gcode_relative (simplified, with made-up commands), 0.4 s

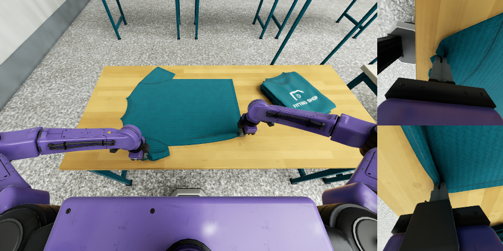R 457 -284 815, 0 0 -100, 100 1 0, 3. L 335 219 815, 0 0 -100, 100 1 0, 3. Base. Head 0 60. Camera 115 0 1490, 50 0 -87, 0 -100 0

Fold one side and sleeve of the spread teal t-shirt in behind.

T1 G91 G1 X1.1 Y0.4 Z4.0 A0.0 B0.0 C0.0 S1.8
T2 G91 G1 X4.3 Y-0.9 Z9.1 A0.0 B0.0 C0.0 S1.0
